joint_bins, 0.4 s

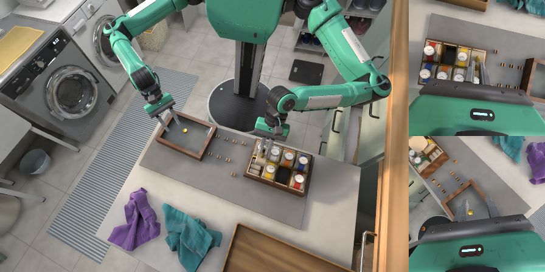R joints 76 44 -75 101 -98 58 -3, 664 -110 197, 33 53 -78, 85 -53 0, 43. L joints 55 49 -53 114 -133 88 53, 632 264 170, 53 1 -85, 2 -100 0, 11. Torso joints 594. Camera 944 240 884, -36 -27 -89, -39 91 -12

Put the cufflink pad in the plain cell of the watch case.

128 128 128 128 128 128 128 99 117 156 138 110 145 96 95 20 128
